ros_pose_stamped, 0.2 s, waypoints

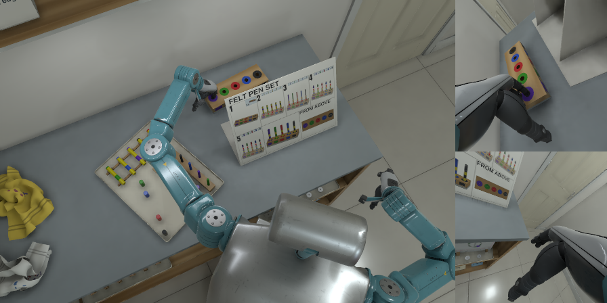R 464 -193 136, 0 1 -100, 100 0 0, 96, tips 15 -12 123, 21 106 124, 4 106 125. L 579 497 56, -24 11 -96, -88 40 26, 56, tips 15 4 125, 16 -90 127, 6 -44 74. Base. Camera -74 121 1384, 35 15 -93, 40 -92 0
right_pose: {position: {x: 0.4645, y: -0.1933, z: 0.1363}, orientation: {x: -0.707, y: -0.707, z: -0.002, w: 0.002}}
right_gripper: {position: 0.0960}
right_thumb: {thumb_x: 0.0150, thumb_y: -0.0120, thumb_z: 0.1231}
right_index: {index_x: 0.0212, index_y: 0.1056, index_z: 0.1243}
right_middle: {middle_x: 0.0040, middle_y: 0.1063, middle_z: 0.1253}
left_pose: {position: {x: 0.5790, y: 0.4967, z: 0.0560}, orientation: {x: 0.537, y: -0.833, z: -0.111, w: 0.073}}
left_gripper: {position: 0.0556}
left_thumb: {thumb_x: 0.0148, thumb_y: 0.0039, thumb_z: 0.1247}
left_index: {index_x: 0.0160, index_y: -0.0899, index_z: 0.1265}
left_middle: {middle_x: 0.0062, middle_y: -0.0435, middle_z: 0.0743}
base: {forward: 0.0000, left: 0.0000, turn_left: 0.000}

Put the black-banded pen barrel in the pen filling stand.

right_pose: {position: {x: 0.4637, y: -0.1926, z: 0.1369}, orientation: {x: -0.707, y: -0.707, z: 0.000, w: 0.000}}
left_pose: {position: {x: 0.5661, y: 0.5057, z: 0.0563}, orientation: {x: 0.540, y: -0.832, z: -0.110, w: 0.072}}
left_gripper: {position: 0.0425}
left_thumb: {thumb_x: 0.0146, thumb_y: 0.0034, thumb_z: 0.1247}
left_index: {index_x: 0.0155, index_y: -0.0714, index_z: 0.1265}
left_middle: {middle_x: 0.0063, middle_y: -0.0436, middle_z: 0.0742}
base: {forward: -0.0001, left: 0.0000, turn_left: 0.001}
